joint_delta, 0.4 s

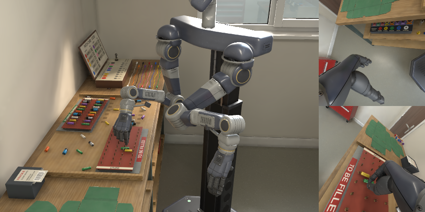R joints 13 -3 -8 114 22 -82 -38, 402 -152 71, -1 -1 -100, 82 58 -1, 0, tips 15 40 124, 16 53 126, 6 44 74, -10 40 66, -21 39 60. L joints -20 55 84 109 -46 -104 -79, 342 380 134, -42 0 -91, -91 0 42, 96, tips 15 12 123, 21 -106 124, 4 -106 125, -13 -107 122, -28 -104 102. Torso joints 682. Base. Camera 1194 1031 965, -58 -68 -44, -76 65 -1

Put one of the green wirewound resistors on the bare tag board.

R478479469514385567691501t500505499i501492498m500500497r500500497l501500497 B500500500
